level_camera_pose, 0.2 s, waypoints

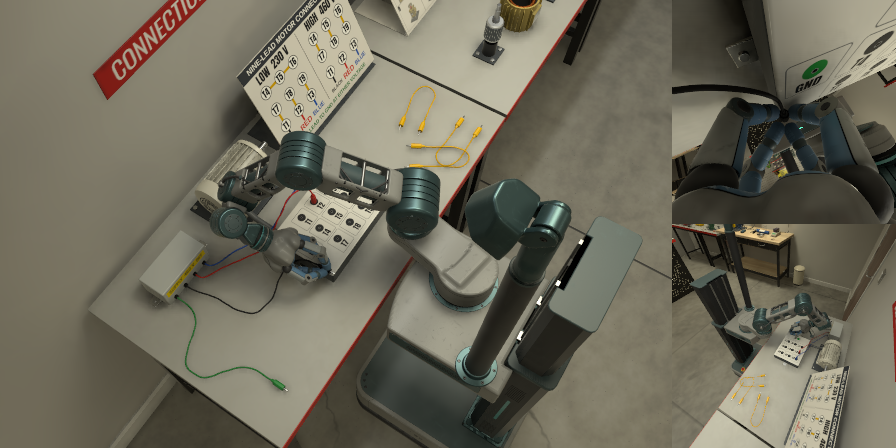R -100 1475 639, 77 62 -17, 63 -77 8, 14, tips 0 -20 157, 21 0 157, 0 13 154, -11 0 154. Base. Camera 1539, -4 89 46, 100 5 0
R475869410577562483563423508014t500500500i500500500m500500500r500500500 B500500500

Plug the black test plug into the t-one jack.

R475869410577562483564423508012t500502500i496500499m500499500r501500499
